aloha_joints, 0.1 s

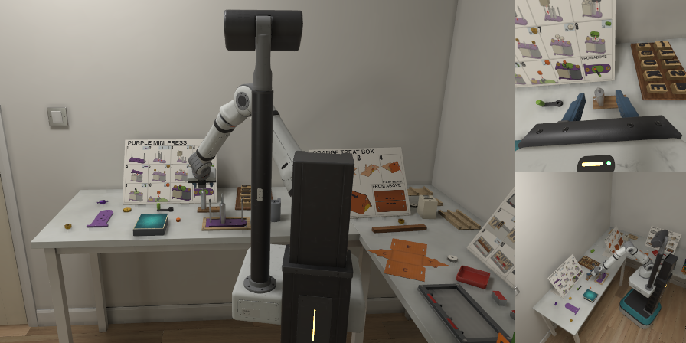R joints -56 36 104 -91 31 -59, 528 478 135, 74 17 -65, 23 -97 0, 56. Torso joints 443. Base. Camera -1060 16 711, 94 14 -30, 15 -99 1
[-0.969, 0.622, 1.813, -1.585, 0.541, -1.025, 0.51, 0.443, 0.000, 0.000, 0.000]

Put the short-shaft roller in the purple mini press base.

[-0.964, 0.658, 1.792, -1.626, 0.537, -0.979, 0.51, 0.443, 0.000, 0.000, 0.000]
